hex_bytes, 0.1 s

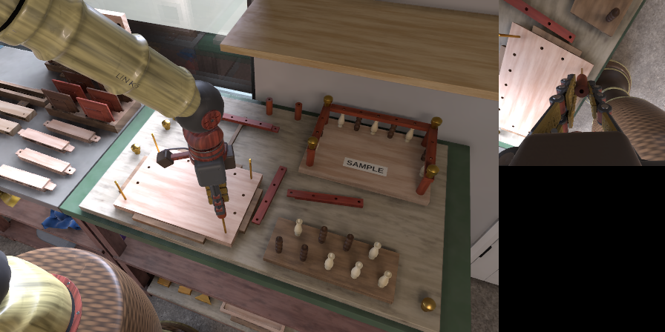R -98 640 422, 0 100 0, 16 0 -99, 20. Camera 1623, -4 77 63, 100 5 0

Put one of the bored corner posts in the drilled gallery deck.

7FF800848800800800ED3
